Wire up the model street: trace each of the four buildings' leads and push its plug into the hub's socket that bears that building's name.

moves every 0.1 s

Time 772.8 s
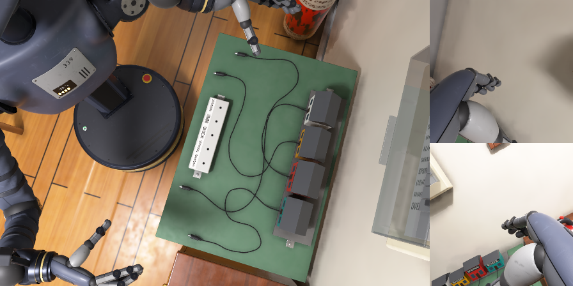C581 R452678222577531556563477426096t515488623i521606624m504606625r487607622l472604602e366738237 L531649329568544441434500425096t515512623i521394624m504394625r487393622l472396602e485623416

hold
R500497500 L500497500
R500490500e500491499 L500490500e500491500
R500482500e500482500 L500482500e500482500
R500478501e500478500 L500478501e500478500
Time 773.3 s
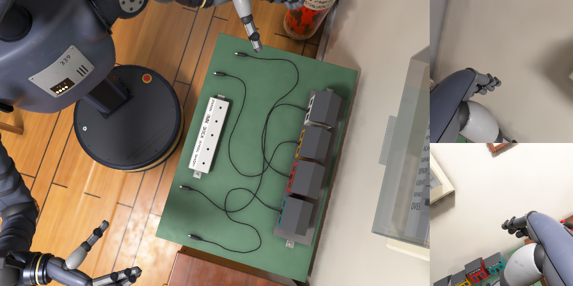C581 R453672221577531556563477426096t515488623i521606624m504606625r487607622l472604602e366734236 L531643329568544441434500425096t515512623i521394624m504394625r487393622l472396602e485619416

R499479501e500479500 L499479501e500479500
R500483500e499482502 L500483500e501481500
R500491500e499490502 L500491499e501488499
hold
R500500500
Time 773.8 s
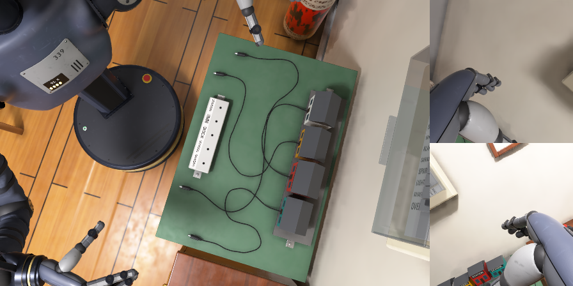C581 R452667222577531556563477426096t515488623i521606624m504606625r487607622l472604602e366727237 L531638329568544441434500425096t515512623i521394624m504394625r487393622l472396602e485611416

hold
hold
L500500501
R500501501497500500500
R500504502492499501500 L500500500
R500507504487499503500e489496496
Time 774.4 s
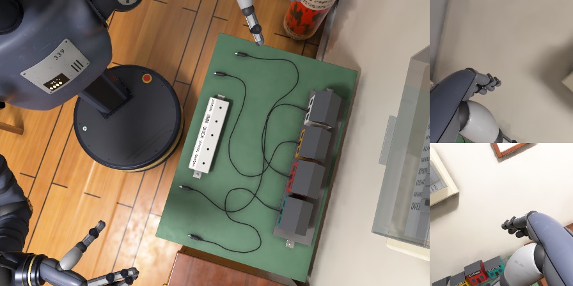C581 R453667222576535554564474428096t515488623i521606624m504606625r487607622l472604602e365727237 L531638329568544441434500425096t515512623i521394624m504394625r487393622l472396602e485612416

R499510507481498504500e483494494
R498514508475497505500e480493493
R497519509470495506500e477492493
R497522510466493507500e473489492
R495525511463491508500e470487492
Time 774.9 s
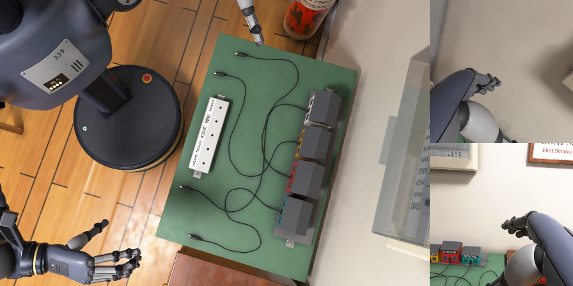C581 R451679226566568531574448457096t515488623i521606624m504606625r487607622l472604602e354722233 L531637329568544441434500425096t515512623i521394624m504394625r487393622l472396602e485612416

R493528510460490509500e469485493
R491530510459488509500e468483494
R490532510460486509500e467481494
R488532509461484509500e467479495
R486530508462483509500e469477496
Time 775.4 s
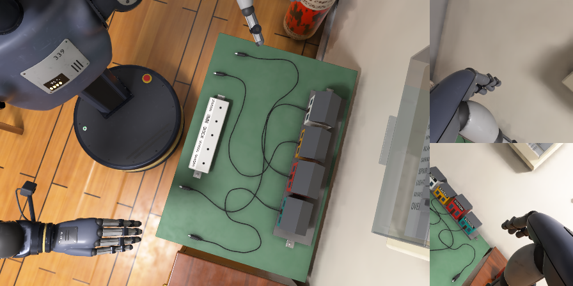C581 R445696229551585486585451518096t515488623i521606624m504606625r487607622l472604602e336713230 L531638329568544441434500425096t515512623i521394624m504394625r487393622l472396602e485612416

R485529508464482509500e472477498
R485527507468482509500e475477498
R485524506472483508500e477478499
R486520506475484507500e480480500
R488517506479486506500e484483500
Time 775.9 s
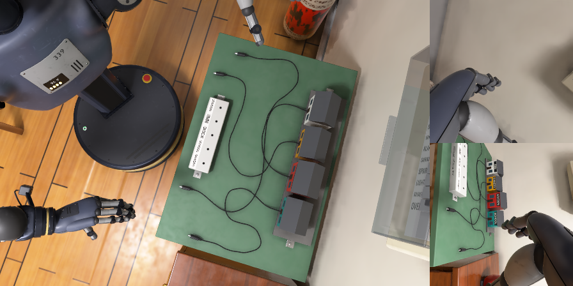C581 R437709232549576457577486562096t515488623i521606624m504606625r487607622l472604602e323701229 L531637329568544441434500425096t515512623i521394624m504394625r487393622l472396602e485612416

R490514505484488505500e487486500
R492510504489491503500e490489501
R494506503493494502500
R497503501
hold
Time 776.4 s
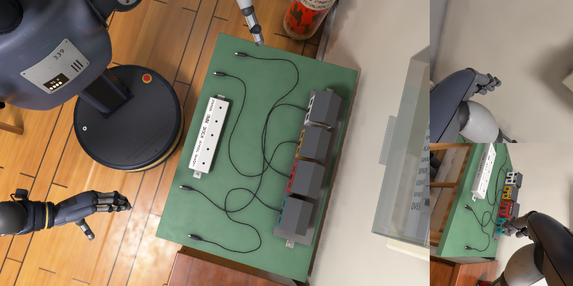C581 R434712233551571451569500572096t515488623i521606624m504606625r487607622l472604602e318696229 L531637329568544441434500425096t515512623i521394624m504394625r487393622l472396602e485612416

R500500500500500500500
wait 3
L500504499500501502500
L499510497500502505500
L497516495499504509500e503504502
L495522492499506512500e504506503
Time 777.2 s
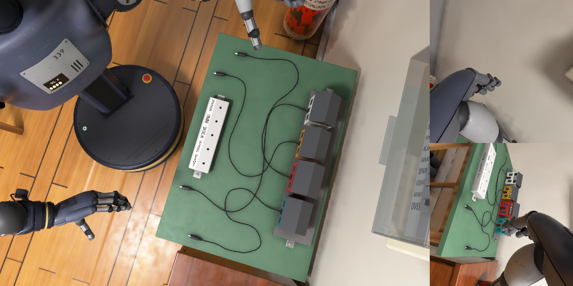C581 R434712233551571451569500572096t515488623i521606624m504606625r487607622l472604602e318696229 L530640328564547440433497426096t515512623i521394624m504394625r487393622l472396602e486613417

L492527490498507516500e507508503
L488532488497508520500e509511503
L483535485496510523500e510513504
L477536482494512526500e512516505
L470535479491513528500e513518505
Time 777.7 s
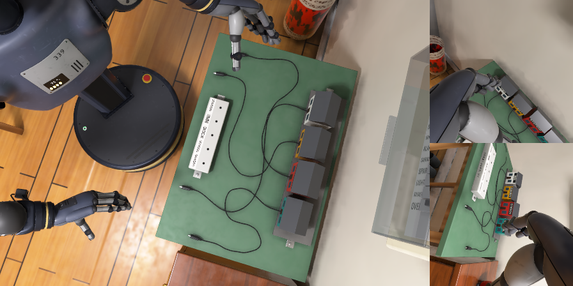C581 R434712233551571451569500572096t515488623i521606624m504606625r487607622l472604602e318696229 L523658321535561429428468438096t515512623i521394624m504394625r487393622l472396602e491619418

L464531477489513531500e514520505
L458525475487514533500e515522504
L454515473484513535500e517524504
L452505473481512537500e517526503
L454493473478510538500e517529503
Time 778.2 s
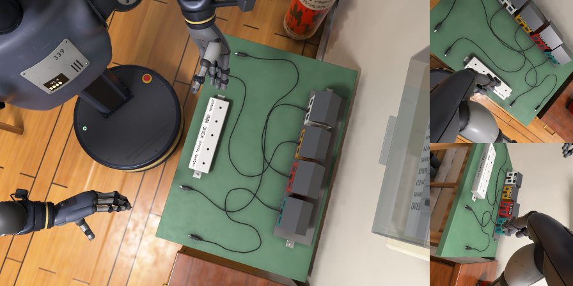C581 R434712233551571451569500572096t515488623i521606624m504606625r487607622l472604602e318696229 L496670305477540411458414472096t515512623i521394624m504394625r487393622l472396602e499630420

R500500500 L459481473476507539500e517531501
L467472475475504540500e517533500
L479465477475500541500e516533499
L493460480476496542500e516535497
L507461482478492542500e516537495
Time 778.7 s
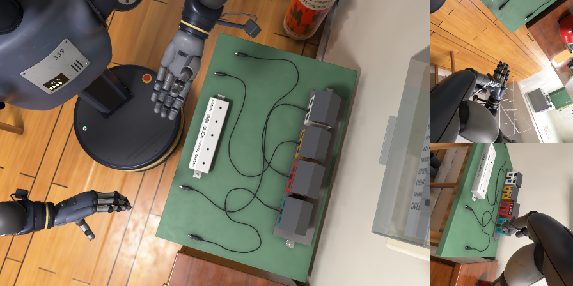C581 R434712233551571451569500572096t515488623i521606624m504606625r487607622l472604602e318696229 L481652292469474408529406517096t515512623i521394624m504394625r487393622l472396602e507646420

L521467484481488542500e514535494
L533478486485485541500e512534493
L541490487489483541500e512536491
L544505487495482540500
L543521488501483538500
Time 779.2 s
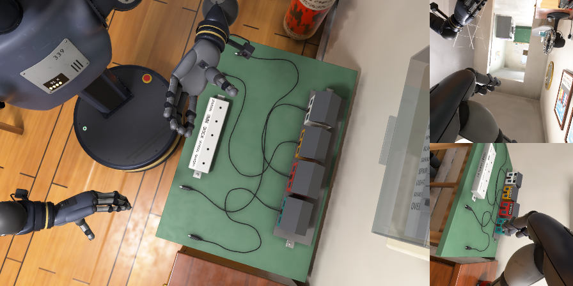C581 R434712233551571451569500572096t515488623i521606624m504606625r487607622l472604602e318696229 L501642285528450418573456552096t515512623i521394624m504394625r487393622l472396602e514664416

L539534489506484537500e507531487
L531545490510485535500e506532486
L521554492514488532500e505530488
L510558494517491530500e504527487
L500560495519494528500e503525486
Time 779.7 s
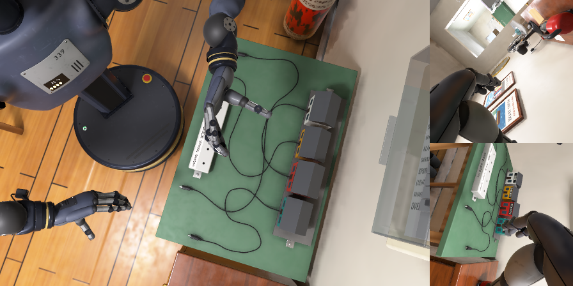C581 R434713233551571451569500572096t515488623i521606624m504606625r487607622l472604602e318696229 L517665281565491425575489566096t515512623i521394624m504394625r487393622l472396602e517680409

L490558498520497525500e502522487
L483555501520500523500e501520488
R500500500 L477549503519502520500e501519488
L475543504518504517500e501516489
L474536506516505515500e500514490
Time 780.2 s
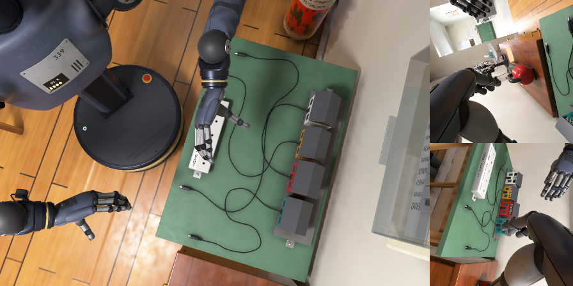C581 R434712233551571451569500572096t515488623i521606624m504606625r487607622l472604602e318696229 L508699281557548433577498564096t515512623i521394624m504394625r487393622l472396602e517691402

L475530507514505513500e500512492
L477524507511505510500e499511493
L481517506509505508500e500508494
L486512505507504506500e500506495
L492507503504502503500
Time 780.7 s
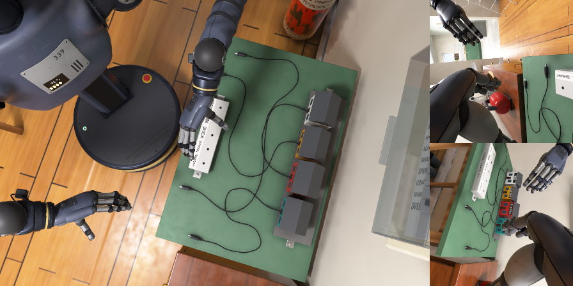C581 R434712233551571451569500572096t515488623i521606624m504606625r487607622l472604602e318696229 L496712285541569441582500557096t515512623i521394624m504394625r487393622l472396602e517696399

L496503501502501502500
hold
hold
B501500498
B510500487
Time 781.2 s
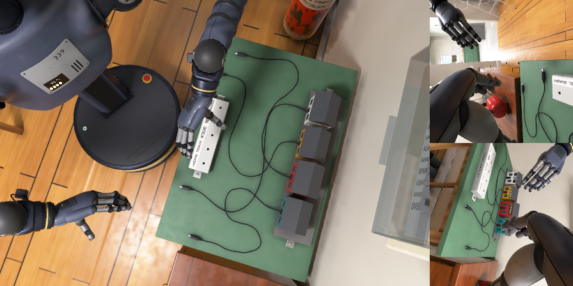C581 R434712233551571451569500572096t515488623i521606624m504606625r487607622l472604602e318696229 L495712285539571441583500556096t515512623i521394624m504394625r487393622l472396602e517697398

B523499470
R501502497 B533499456
L502502494 B535499454
R500501497 L500501497 B529499462
B515500479
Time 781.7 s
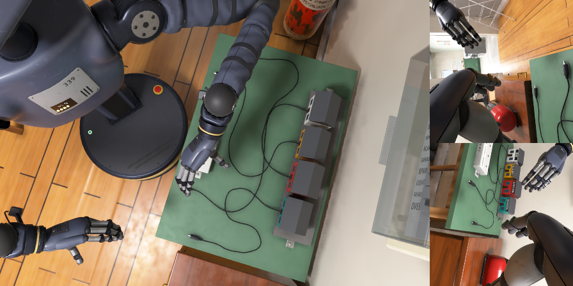C581 R428713215544571445579500562096t515488623i521606624m504606625r487607622l472604602e312696229 L496713258531571437590500544096t515512623i521394624m504394625r487393622l472396602e533697368

R498497505 B504500499
L499497506 B499500515
L501499503 B499500528
R503501498 B500500539
L501501499 B501500548
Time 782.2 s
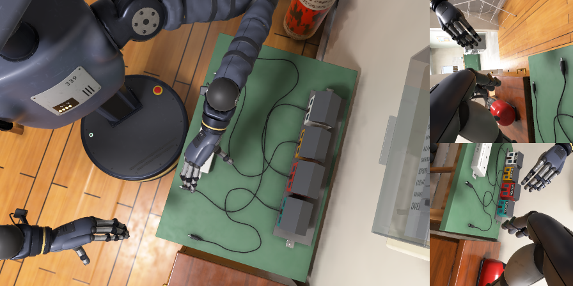C581 R433712217546571446576500565096t515488623i521606624m504606625r487607622l472604602e320696223 L499712263534571438588500548096t515512623i521394624m504394625r487393622l472396602e531697376

R501500500 B500500557
B500500565
L500500503 B500500571
B500500575
R501500500 B500500578
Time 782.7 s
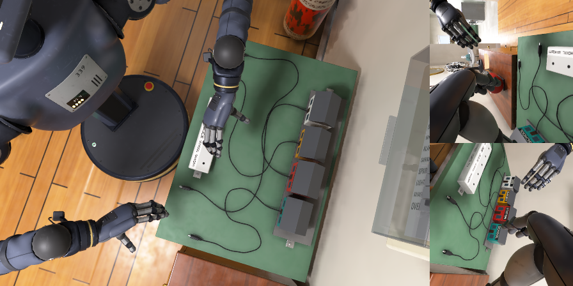C581 R462712229559571460556500583096t515488623i521606624m504606625r487607622l472604602e348697205 L513713290549571449572500569096t515512623i521394624m504394625r487393622l472396602e515696406

B500500579
B500500579
B500500576
B500500571
B499500564
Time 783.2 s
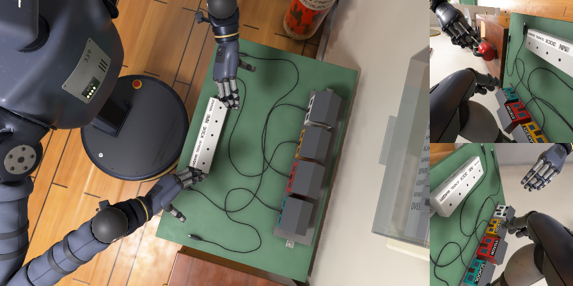C581 R488712249567571479530500595096t515488623i521606624m504606625r487607622l472604602e386697195 L520713323561571465550500587096t515512623i521394624m504394625r487393622l472396602e489696434

B500500557
B500500548
R499500499 L500500499 B500500538
B500500526
L500499499 B500500514
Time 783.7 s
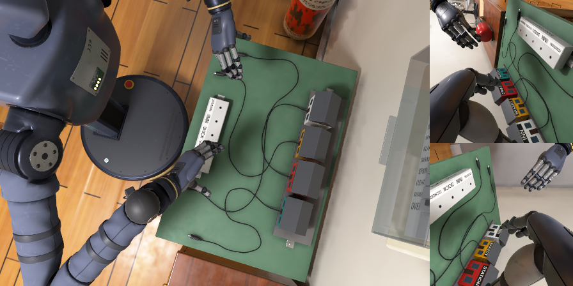C581 R500712264570571490514500599096t515488623i521606624m504606625r487607622l472604602e408697194 L519713342566571475535500594096t515512623i521394624m504394625r487393622l472396602e470696447

R499500498 L500499498
hold
hold
hold
hold
Lm500501500
